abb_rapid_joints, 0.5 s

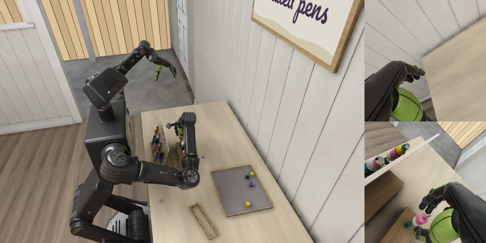R joints 61 5 -61 99 -106 82 162, 359 128 121, 0 0 -100, -16 99 0, 31, tips 16 24 124, 24 70 125, 6 70 125, -10 41 60, -22 40 54. L joints 90 93 -44 117 -88 99 -151, 339 432 347, 0 0 -100, -99 -10 0, 96, tips 15 12 123, 21 -106 124, 4 -106 125, -13 -107 122, -28 -104 102. Torso joints 416. Base. Camera 205 -893 1035, 13 78 -62, 98 -20 -5
T_ROB_R: MoveAbsJ [61.3,5.5,-60.8,99.1,-105.6,81.9,162.4], vmax, fine, tool0;
T_ROB_R: g_MoveTo 30.8;
T_ROB_R: Set_thumb [15.6,24.1,124.1];
T_ROB_R: Set_index [24.1,69.8,125.1];
T_ROB_R: Set_middle [6.4,69.9,125.2];
T_ROB_R: Set_ring [-10.4,41.3,59.7];
T_ROB_R: Set_little [-22.2,40.4,54.4];
T_ROB_L: MoveAbsJ [89.6,92.9,-43.6,116.5,-87.6,98.8,-151.2], vmax, fine, tool0;
T_ROB_L: g_MoveTo 96.0;
T_ROB_L: Set_thumb [15.0,12.0,123.1];
T_ROB_L: Set_index [21.1,-105.7,124.2];
T_ROB_L: Set_middle [4.0,-106.2,125.3];
T_ROB_L: Set_ring [-12.5,-106.9,121.5];
T_ROB_L: Set_little [-28.1,-104.4,102.2];
Set_torso [415.9];
Set_base [0.0,0.0,0.0];

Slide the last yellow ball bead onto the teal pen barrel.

T_ROB_R: MoveAbsJ [65.8,4.7,-57.6,98.5,-101.7,85.4,164.0], vmax, fine, tool0;
T_ROB_R: g_MoveTo 30.0;
T_ROB_R: Set_thumb [15.1,24.4,124.7];
T_ROB_R: Set_index [24.0,69.3,125.6];
T_ROB_R: Set_middle [6.4,69.4,125.6];
T_ROB_R: Set_ring [-10.4,40.0,65.8];
T_ROB_R: Set_little [-21.1,39.1,59.1];
T_ROB_L: Set_thumb [15.0,11.9,123.1];
